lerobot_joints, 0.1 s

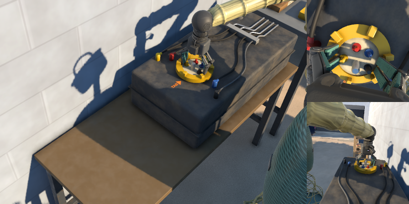R joints 153 63 29 121 110 77 147, 588 -393 245, 0 0 -100, -96 26 0, 104. Torso joints 517. Base. Camera 372 867 1349, 20 -65 -73, -94 -35 5
{"j1.pos": 152.8, "j2.pos": 63.4, "j3.pos": 28.7, "j4.pos": 121.1, "j5.pos": 109.9, "j6.pos": 77.0, "j7.pos": 146.7, "grip.pos": 93, "t1.pos": 516.6, "forward.pos": 0.0, "left.pos": 0.0, "turn_left.pos": 0.0}

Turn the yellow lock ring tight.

{"j1.pos": 153.1, "j2.pos": 62.7, "j3.pos": 27.9, "j4.pos": 121.0, "j5.pos": 110.4, "j6.pos": 76.7, "j7.pos": 153.0, "grip.pos": 93, "t1.pos": 516.6, "forward.pos": 0.0, "left.pos": 0.0, "turn_left.pos": 0.0}
